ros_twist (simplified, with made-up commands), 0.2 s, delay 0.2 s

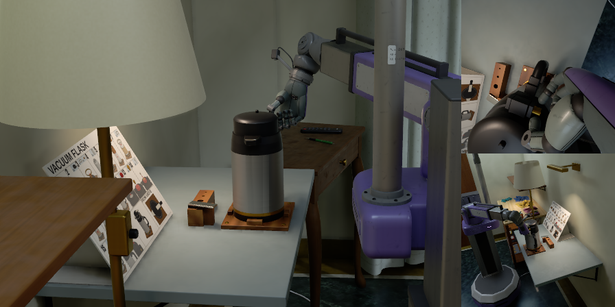R 511 399 238, -70 55 -45, 51 -5 -86, 9, tips 17 27 104, 18 67 105, 6 35 83, -8 30 74, -18 31 66. Base. Camera -1295 340 694, 96 9 -28, 8 -100 -4

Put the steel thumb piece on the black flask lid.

twist: {linear: {x: 0.045, y: -0.003, z: 0.023}, angular: {x: 0.00, y: 0.00, z: 0.00}}
gripper: {position: 0.008}
thumb: {thumb_x: 0.000, thumb_y: 0.000, thumb_z: 0.000}
index: {index_x: 0.000, index_y: 0.000, index_z: 0.000}
middle: {middle_x: 0.000, middle_y: 0.000, middle_z: 0.000}
ring: {ring_x: 0.000, ring_y: 0.000, ring_z: 0.000}
little: {little_x: -0.001, little_y: 0.001, little_z: 0.005}
cmd_vel: {linear: {x: 0.000, y: 0.000}, angular: {z: 0.00}}
